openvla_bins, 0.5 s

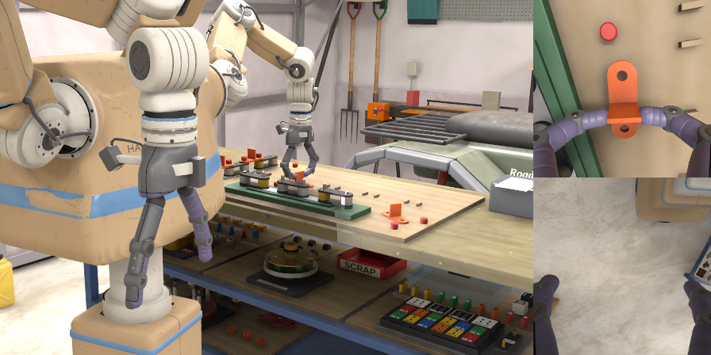R -105 105 750, -1 97 24, 41 -21 89, 126, tips 0 -74 146, 0 74 147. L 87 3 1768, -1 97 24, 72 -16 67, 25, tips 0 23 130, 0 -19 130. Base. Camera 469, 1 -97 -24

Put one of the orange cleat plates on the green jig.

128 128 128 128 128 128 255 128 128 128 128 128 128 87 97 77 128 111 123 21 128 128 128 128 129 128 128 128 128
